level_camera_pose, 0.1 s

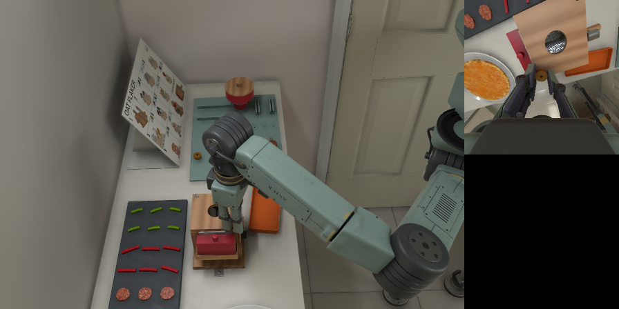R -37 819 586, 0 100 0, 34 0 94, 20. Camera 1728, -4 73 69, 100 5 0
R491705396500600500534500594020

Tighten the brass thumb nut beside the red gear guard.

R491705396500600500534500594000
